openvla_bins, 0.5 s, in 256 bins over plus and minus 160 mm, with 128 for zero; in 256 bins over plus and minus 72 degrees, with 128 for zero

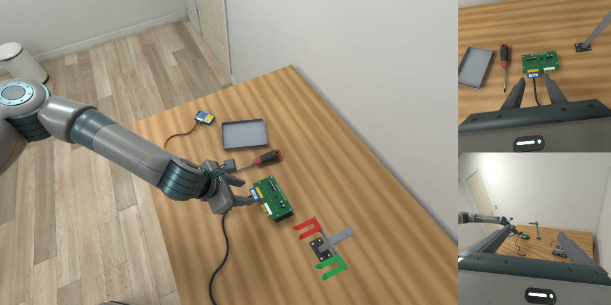R -129 572 52, 54 -70 46, 82 57 -9, 128. L 46 116 679, 56 24 79, 40 76 -51, 52. Camera 748, -8 -52 -85

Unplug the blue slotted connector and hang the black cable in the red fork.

128 128 128 128 128 128 255 125 130 128 128 128 128 103
